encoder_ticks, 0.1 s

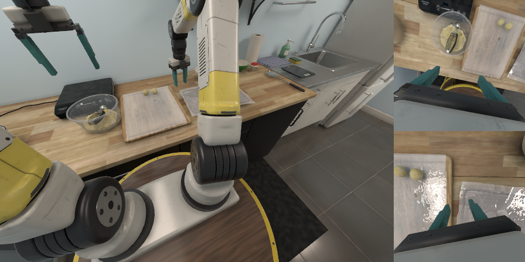R joints 12 31 8 85 -14 58 -14, 671 -254 111, 10 2 -100, 24 -97 1, 54. L joints -11 5 -2 91 -9 86 10, 501 147 323, 0 0 -100, 0 -100 0, 110. Camera -63 -33 496, 62 -28 -73, -41 -91 0
2190,2406,2136,3013,1892,2708,1888,54,1923,2104,2031,3083,1945,3022,2165,110

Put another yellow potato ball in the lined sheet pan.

2149,2445,2159,2959,1880,2738,1860,54,1923,2105,2031,3083,1946,3022,2165,110
